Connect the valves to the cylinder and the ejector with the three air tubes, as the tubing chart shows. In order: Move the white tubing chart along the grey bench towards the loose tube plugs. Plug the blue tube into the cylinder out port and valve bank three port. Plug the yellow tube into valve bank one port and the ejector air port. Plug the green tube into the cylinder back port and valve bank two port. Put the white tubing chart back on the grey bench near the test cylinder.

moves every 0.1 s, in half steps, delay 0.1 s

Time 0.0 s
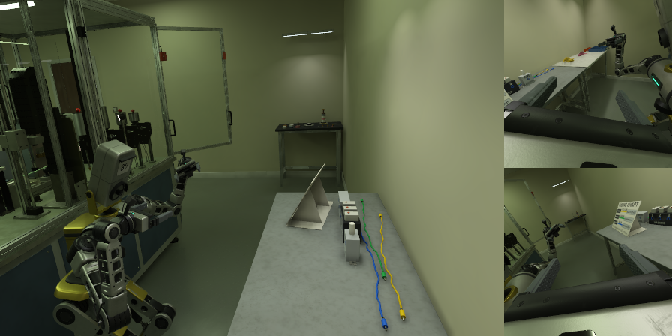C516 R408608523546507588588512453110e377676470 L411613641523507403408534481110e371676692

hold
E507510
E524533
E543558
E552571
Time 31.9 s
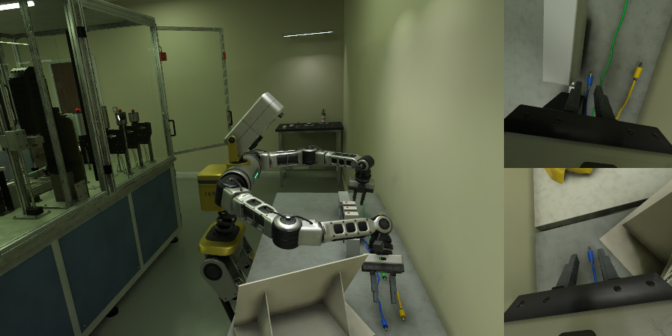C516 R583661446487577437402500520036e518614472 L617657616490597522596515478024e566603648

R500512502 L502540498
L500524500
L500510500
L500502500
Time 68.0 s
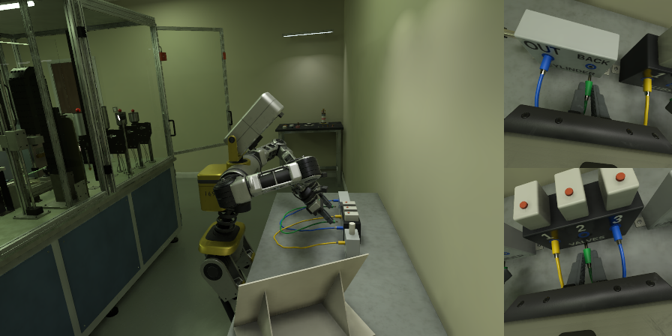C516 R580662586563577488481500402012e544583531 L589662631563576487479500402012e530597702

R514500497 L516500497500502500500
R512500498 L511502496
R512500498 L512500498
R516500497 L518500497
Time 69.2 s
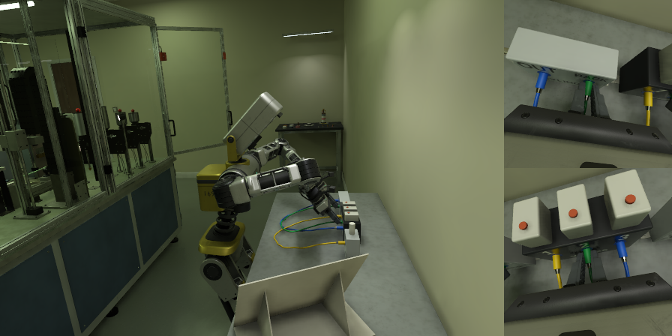C516 R586662585562577488482500402012e544584529 L595662630562577486478500402012e533597700

hold
hold
R498500498500502498500 L500500500500498500500
R494500501500504498500 L496500501500494498500
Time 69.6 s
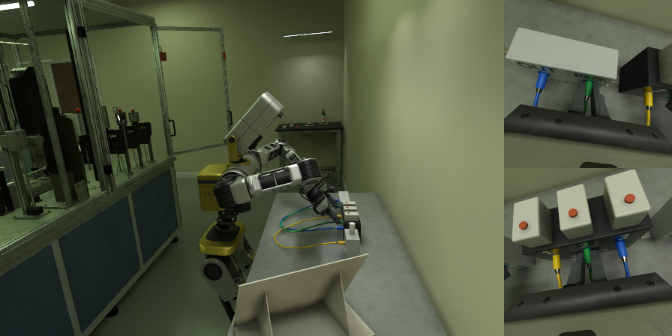C516 R586662585563577488482500402012e544584530 L595662630562577486478500402012e533597700

R494500499500504500500e498494511 L496500501500494498500
R494498499
hold
hold
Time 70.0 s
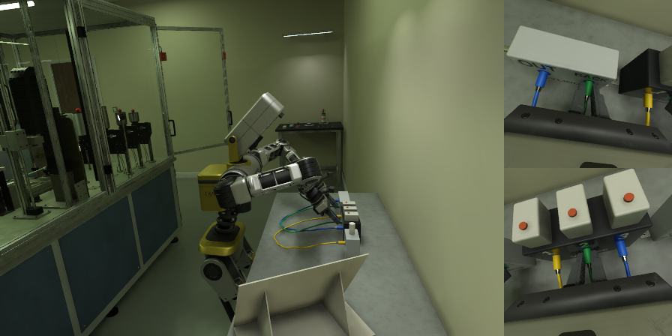C516 R586662585563577488480500402012e544584530 L595662629564576487480500402012e534597700

R494498499498502500524 L496500501500500502524
hold
hold
hold
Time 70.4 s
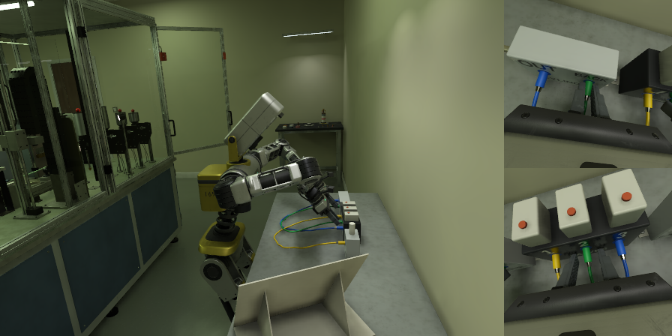C516 R586662585563576487480500402036e544583531 L595662629563576487480500402012e534597699

L494500501
hold
hold
hold
hold
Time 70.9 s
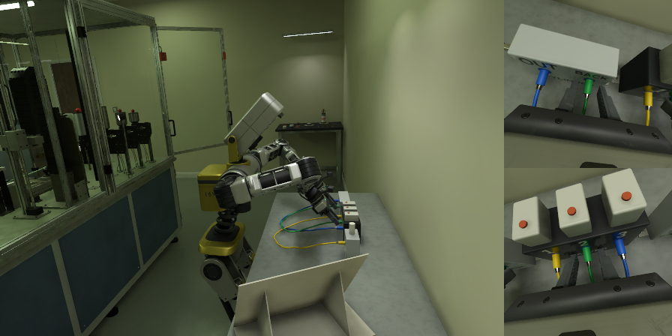C516 R586662585563577487480500402036e544583531 L595662630563577487480500402036e533597700

hold
R488480502 L488480502
R474458503 L476456505
R464438495 L467434508
R462432481500498500500 L465422511
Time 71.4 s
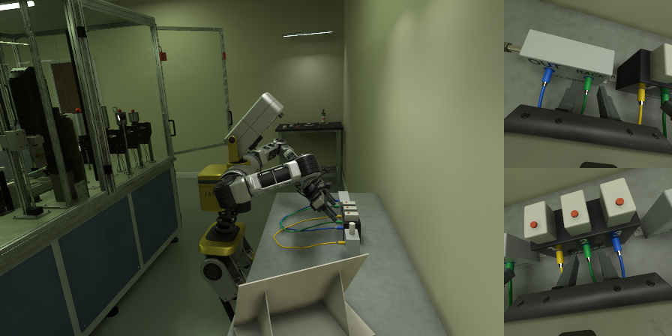C516 R581654585563577487480500402036e543578529 L590654631563577487480500402036e528596703

R470436449 L474410511
R476446421500496500500 L482400514500504500500
R482452406500496500500e464456399 L487396519500506500500
R481452404500496500500e453458397 L487396527500506500500
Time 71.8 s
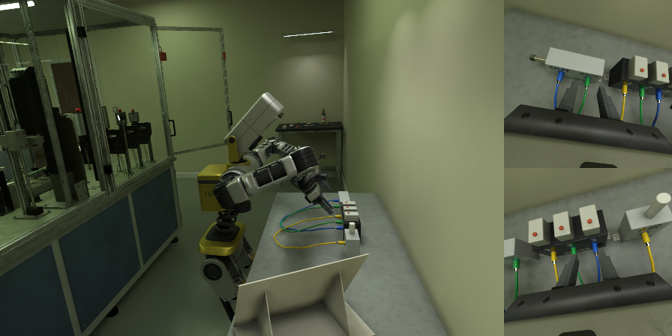C516 R575642571564576489483500402036e537568512 L586633634563576486478500402036e520595707

R483454403500496502500e445466395 L481402536500508500500
R483454403500496502500 L476406543500512500500
R483454403498496500500 L476410545500512502500
R484454405498496500500 L477416541500510502500
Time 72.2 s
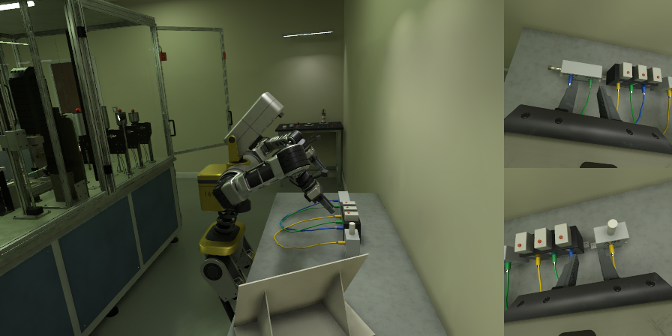C516 R571632550564577491486500401036e523563489 L581613643562576481471500404036e511597710

R484456405500496500500e406500404 L485432529500508500500
R483454403500496500500e397508408 L491452518
R481452404498496500500e396522416 L496474509
R483454403498496500500e396534427
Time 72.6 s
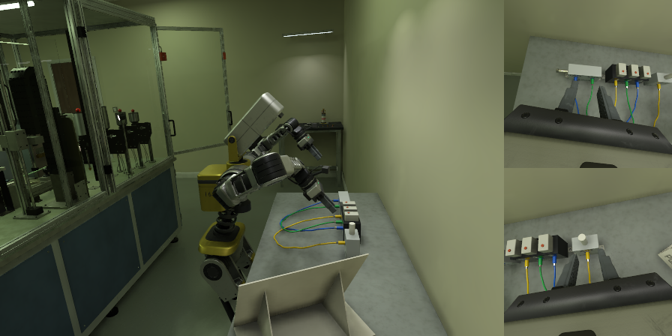C516 R567622530564576493489500401036e502565470 L578602647561576479467500406036e510597710

R484456405500496500500e396544437
R484454405500496500500
R484454407498496500500
R485458413498496500500
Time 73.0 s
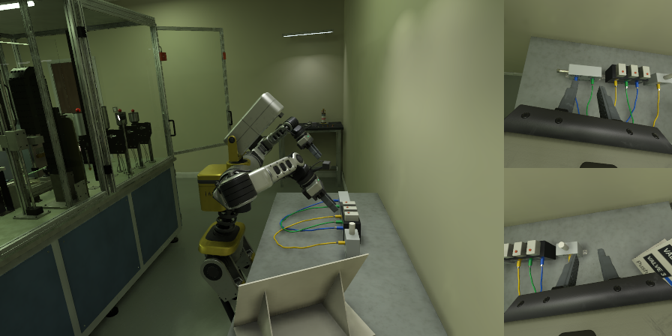C516 R564612510564576496493500400036e481576458 L578602647561576479467500405036e510597710

R489468433
R491478455500498500500
R495488476
hold
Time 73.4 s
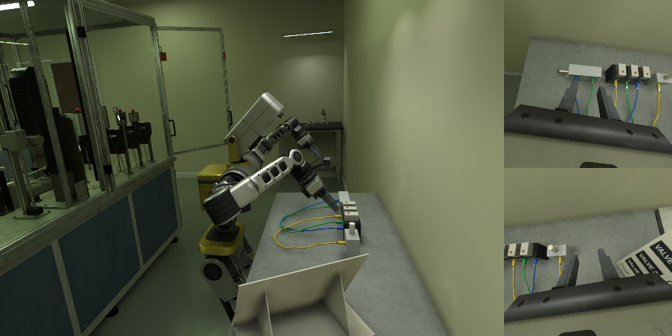C516 R562607499565576497495501400036e473583456 L578602647561576479467500405036e510597710

hold
hold
hold
B499500499
B492500490
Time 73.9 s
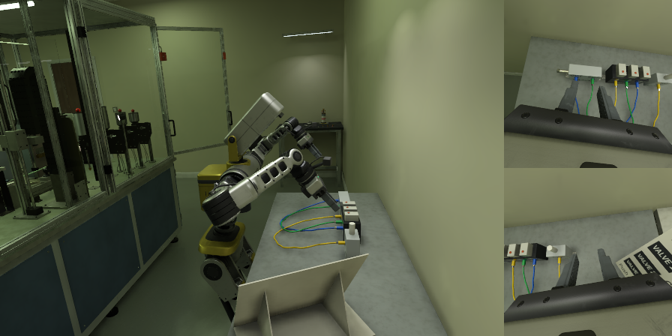C516 R562607499564576497495500400036e473583456 L578602647561576479467500405036e510597710

B481500475
R496498499 L498498498 B468501457
R493498497 B459502443
L498498499500502500500 B453503436
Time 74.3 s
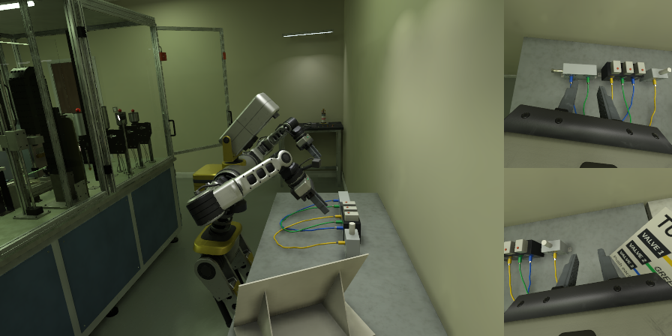C516 R544607493564577491486500401036e446583459 L574602639559577473459500409036e513597707

B453503436
B457502441
B466502452
L503502501 B478501469
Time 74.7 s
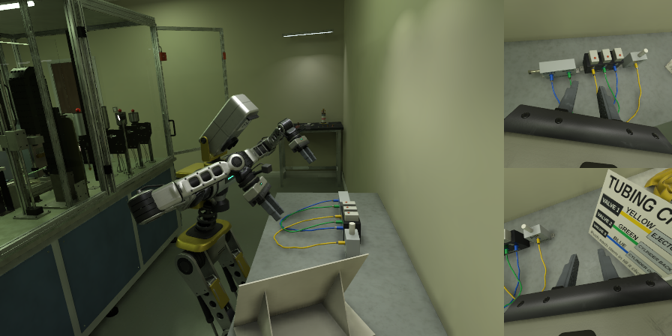C516 R507607486561576479468500405036e407583470 L563601624552577463442500418036e516597703

B491500487
R507502501 L504502503500498500500
L503502501
L501500502500500500500
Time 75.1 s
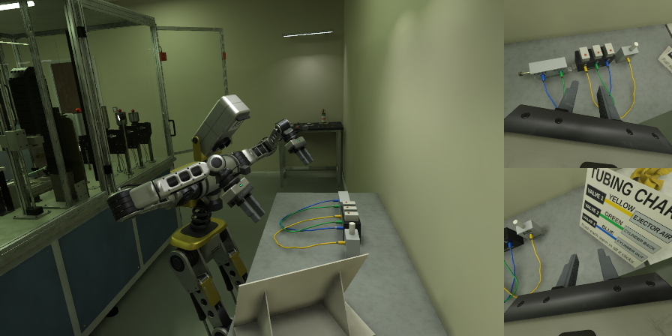C516 R500607486560576477464500407036e403583472 L561602622551577461440500420036e516597702

hold
hold
hold
hold
Re504506498
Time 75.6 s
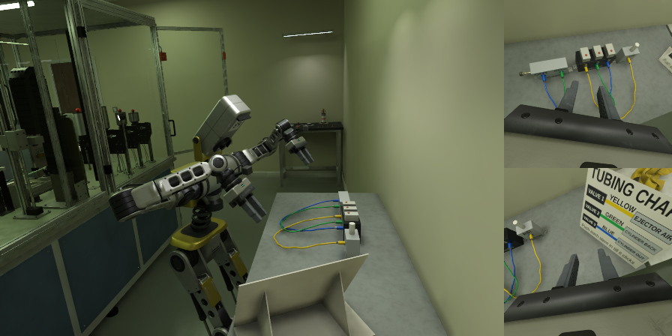C516 R500607486560576477464500407036e403583472 L562602622551577461440500420036e516597702

Re506516494
Re510522492
Re508520493
Re511520494
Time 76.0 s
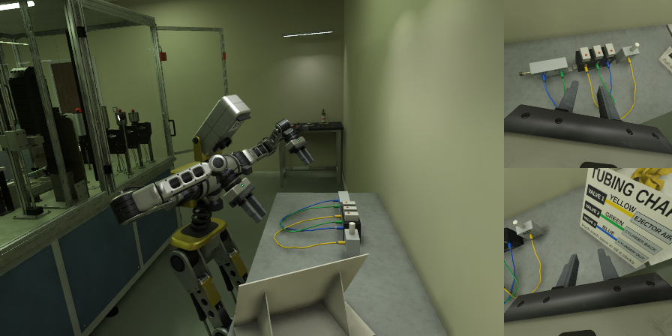C516 R500607486560576477464500407036e404587470 L561602622551577461440500420036e516597702

hold
Re509518495
Re511522494
Re511522494
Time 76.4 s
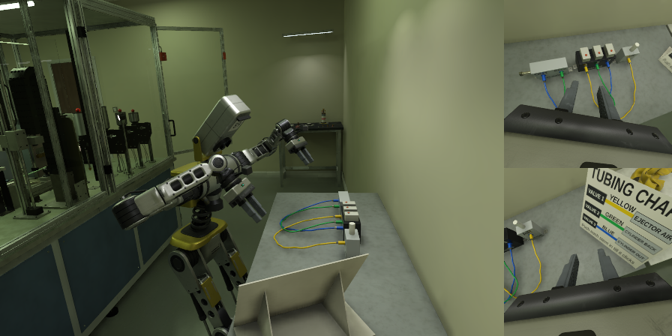C516 R500607486560576477464500407036e406591469 L561602622551577461440500420036e516597702

Re513520495
Re511522494
Re509520495
Re513522495
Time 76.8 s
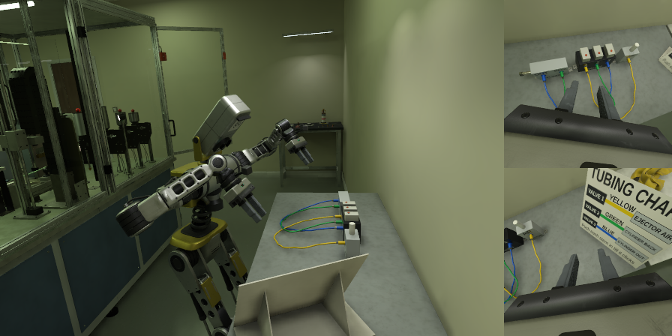C516 R500607486560576477464500407036e409595468 L561602622551577461440500420036e516597702

Re513522495
Re518522495
Re519528497 Le499500498
Re520528498
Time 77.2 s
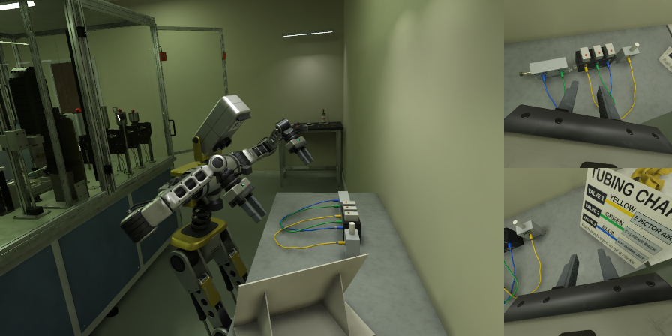C516 R500607486560576477464500407036e412600468 L561602622551577461440500420036e516597702

hold
hold
hold
R482502487504496498514
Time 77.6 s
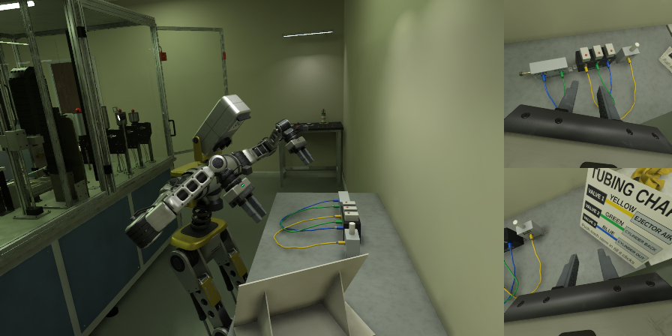C516 R500607486560576477464500407036e414602468 L561602622551577461440500420036e516597702

R459504472509490495500
R439506460513486491500
R430506456515484490500
R425506450517482489500
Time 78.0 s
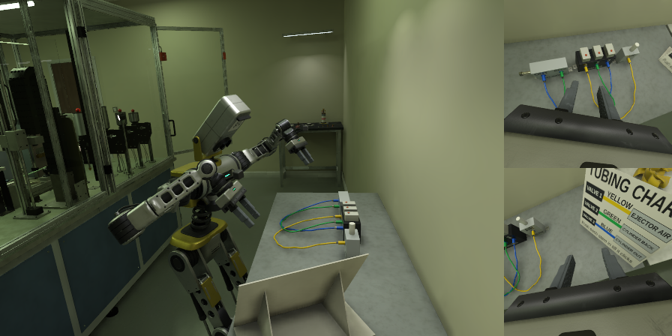C516 R491608480565575487472508404050e387595476 L561602622551577461440500420036e516597702

R422508442520480487500e387458585
R427512430521480484500e429488562
R437520423523478483500
R457532418522476486500
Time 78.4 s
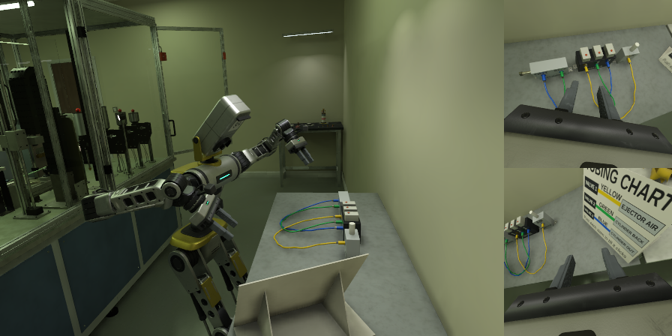C516 R475610466573568507487524404050e370590490 L561602622551577461440500420036e516597702

R478540414520476487500
R497546412518478488500
R513550413517482489500
R523550417515484490500
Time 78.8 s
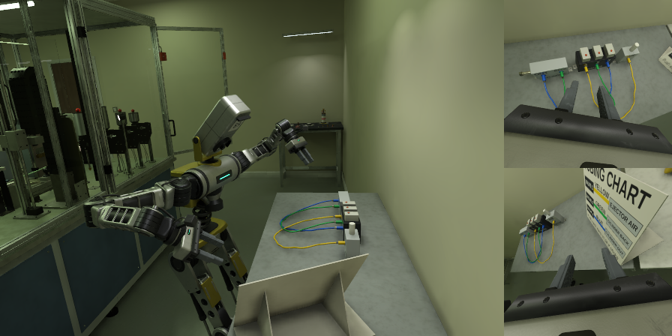C516 R471619448577557529506539408050e380596481 L561602622551577461440500420036e516597702

R525548422513484491500
R522542433511486491500
R518534449508490493500
R514526463507492496500
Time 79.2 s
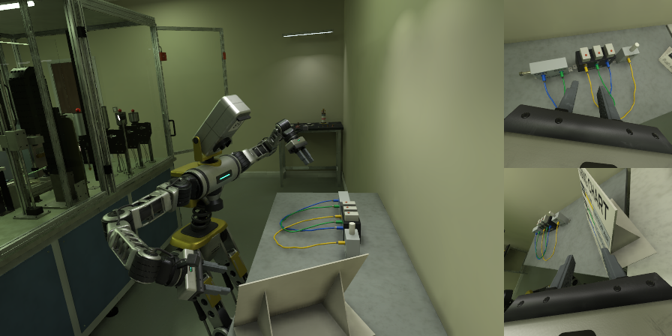C516 R475628432577548543519547414050e400602471 L561602622551577461440500420036e516597702

R512522468507492496500
R512522468505494497500
R508530477504496498500
R505536488
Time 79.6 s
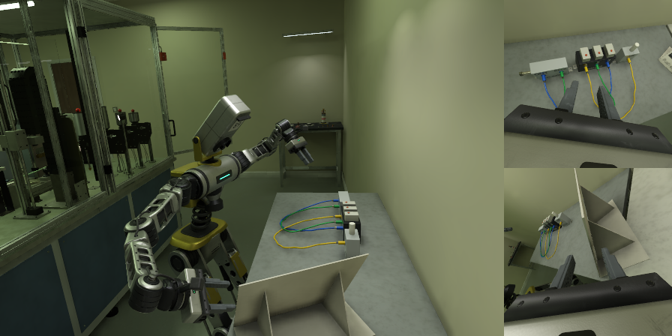C516 R478633425576543549525550417050e418606467 L561602622551577461440500420036e516597702

R502528495
R501514497
hold
hold
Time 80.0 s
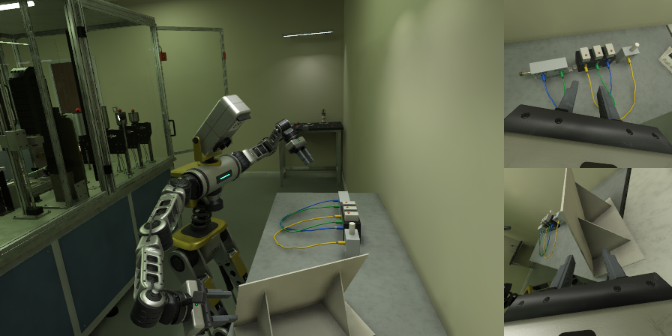C516 R478638424575543550525551418050e422608467 L561602622551577461440500420036e516597702

hold
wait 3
R502500499
hold
hold
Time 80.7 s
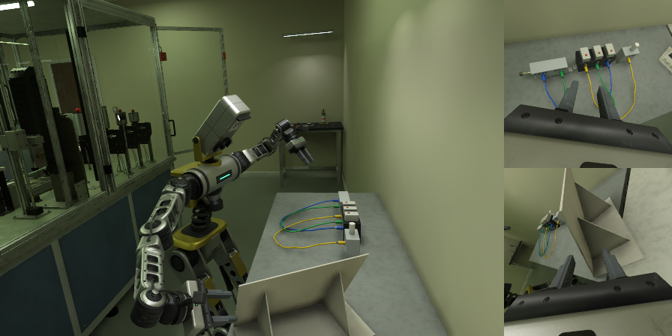C516 R478638424575543549525551417050e423608467 L561602622551577461440500420036e516597702

hold
R515502510
R529506520
R537506525
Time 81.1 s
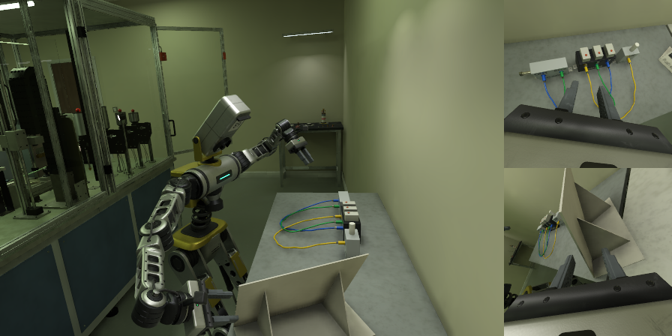C516 R481638426575543550525551418050e419608468 L561602622551577461440500420036e516597702

R537506525
R536506524
R529506520
R517502511
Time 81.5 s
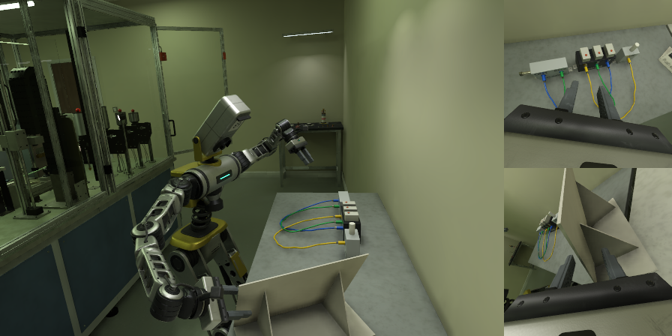C516 R488640431575543550525551418050e415609468 L561602622551577461440500420036e516597702

hold
hold
hold
R500500500500500500460
R500500500500500500460
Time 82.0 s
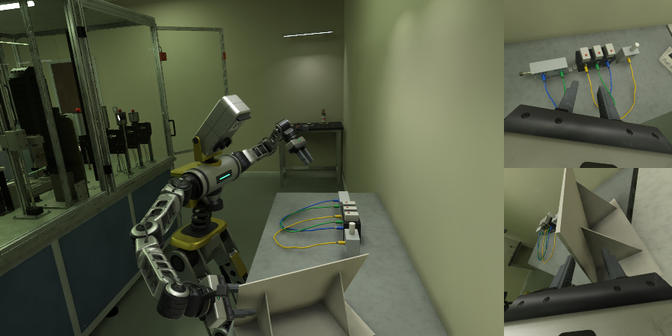C516 R490640432575543549525551418050e415609468 L561602622551577461440500420036e516597702

R500500500500500500460
R500500500500500500483
hold
hold
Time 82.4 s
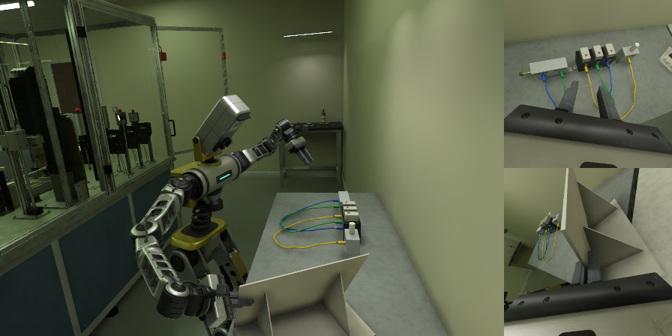C516 R490639432576543550525550417002e415609468 L561602622551577461440500420036e516597702

hold
hold
R497480504
R494458510
R492436518
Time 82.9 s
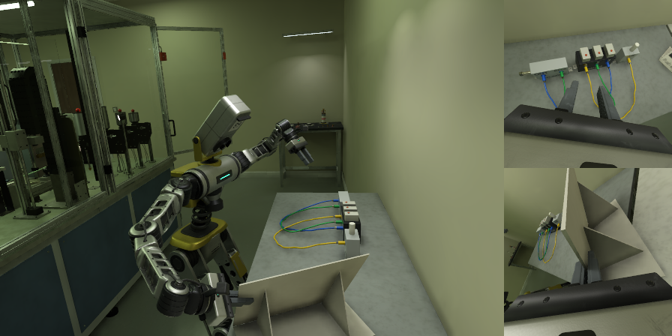C516 R489636432574545549524551417003e412607468 L562602622551577461440500420036e516597702

R495430528502498495500
R499442553502492495500
R507458578502484495500
R511474599503480496500
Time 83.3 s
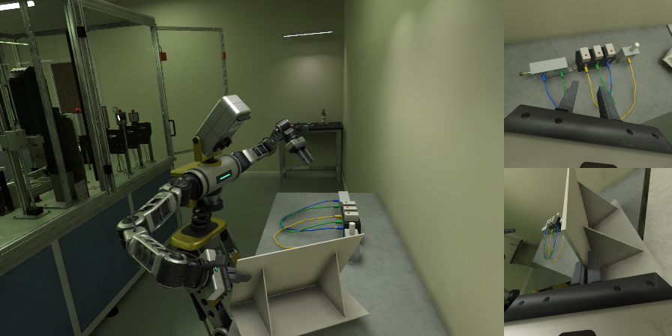C516 R489625443572545553529550418003e403603470 L561602622551577461440500420036e516597702

R514482609503478496500
R515484610503478496500
R515484610503478496500
R515484610503478496500
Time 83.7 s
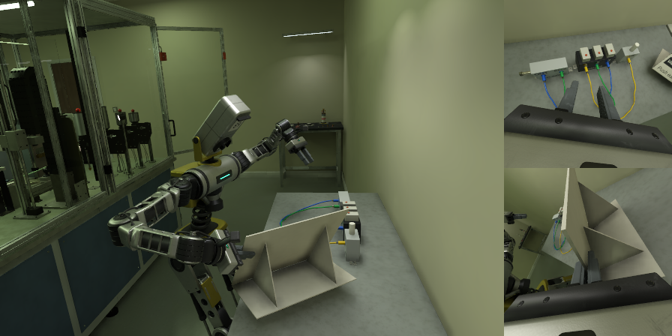C516 R492621467563544564541550424003e397602471 L561602622551577461440500420036e516597702

R515486610504478498500
R515486610504478498500
R514486609501478497500
R515484606503478496500e515496494 Le501500502
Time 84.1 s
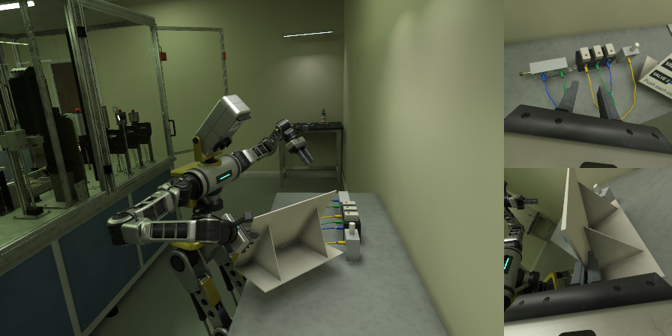C516 R495619490552545573552551431003e398602471 L561602622551577461440500420036e516597702

R513486598504480498500
R510488577504486498500
R507492553503490496500
R505494525503494496500
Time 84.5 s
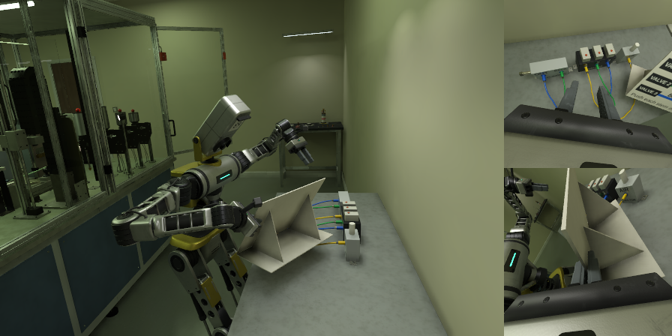C516 R498617507544544578560551438003e402602470 L561602622551577461440500420036e516597702

R502498508
hold
hold
B500500501
R500498500504500498500 B500500507
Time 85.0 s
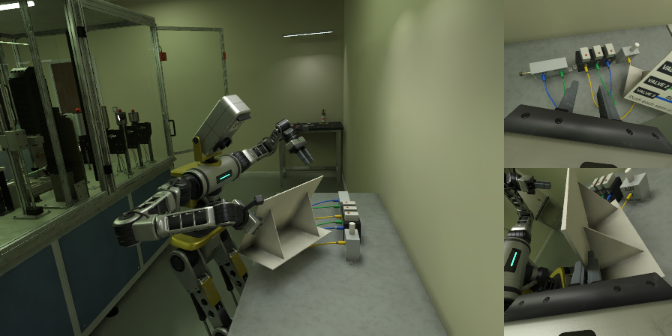C516 R498617508543544579561551439003e403602470 L561602622551577461440500420036e516597702

B500500519
R500498500503500496500 B500500533
R501498502503500496500 L499500503 B500500546
L499500503 B500500557
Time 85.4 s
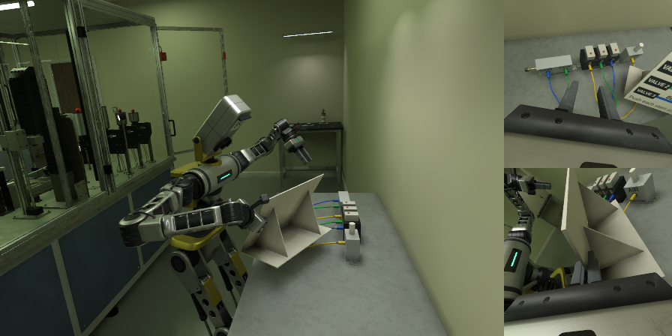C516 R504617512538544582565551443003e414602467 L559602630554577465445500416036e506597709

B500500565
R501498502 B500500571
L499500503 B500500575
B500500576
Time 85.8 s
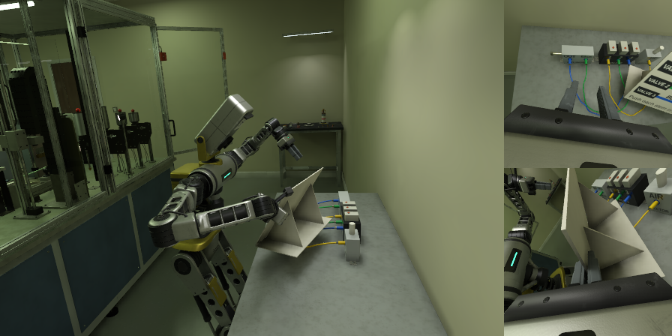C516 R519617527521543588575551457003e441602465 L550602654560577476463500407036e481597720

B500500573
B500500568
B500500561
B500500552
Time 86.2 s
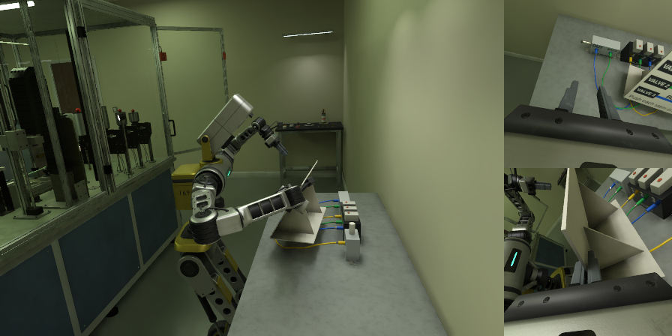C516 R532617546502543590582551474003e468602468 L535602676563577489483500401036e454598726

L502500498 B500500540
B500500527
R500498498 B500500514
L502500498
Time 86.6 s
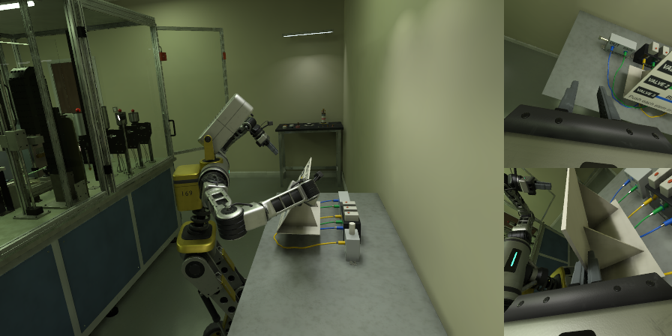C516 R537617556492543590585551483003e480602471 L526602686564577496494500400036e443597727

hold
R500498498
hold
hold
